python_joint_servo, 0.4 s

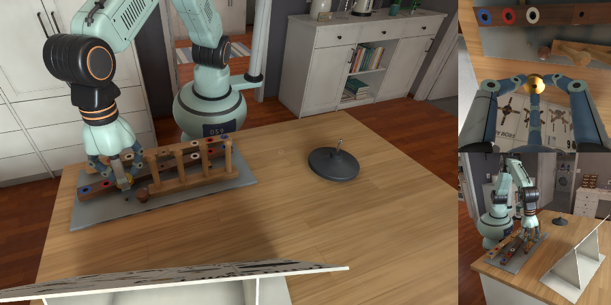R joints 37 31 77 6 64 -106, 452 -340 132, 0 -1 -100, 39 92 0, 30, tips 0 -23 146, 20 12 146, -20 12 146. Torso joints 235. Base. Camera 896 -249 515, -74 25 -63, 32 95 0
arm.servo_j([0.642, 0.538, 1.340, 0.107, 1.126, -1.847])
arm.gripper.move(0.030)
arm.move_thumb(0.000, -0.023, 0.146)
arm.move_index(0.020, 0.012, 0.146)
arm.move_middle(-0.020, 0.012, 0.146)
torso.move(0.235)
base.move(0.000, 0.000, 0.000)

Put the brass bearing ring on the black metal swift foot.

arm.servo_j([0.486, 0.437, 1.384, 0.085, 1.179, -1.757])
arm.gripper.move(0.016)
arm.move_thumb(0.000, -0.010, 0.140)
arm.move_index(0.004, 0.002, 0.138)
arm.move_middle(-0.004, 0.002, 0.137)
